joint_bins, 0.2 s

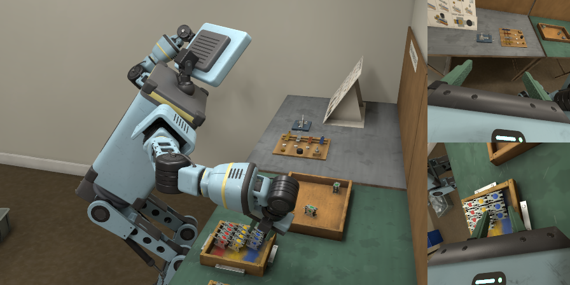R joints -13 101 45 65 -56 110 -80, 402 -593 64, -21 49 -85, 88 -29 -39, 41. L joints 123 131 -47 111 -36 83 -34, 254 513 302, 72 -41 -56, -50 -86 -1, 110. Torso joints 280. Base. Camera 307 -1694 791, -3 92 -38, 100 3 -1

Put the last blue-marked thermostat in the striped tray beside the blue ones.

144 120 133 158 126 109 172 95 128 128 128 128 128 128 128 255 128 128 128 128
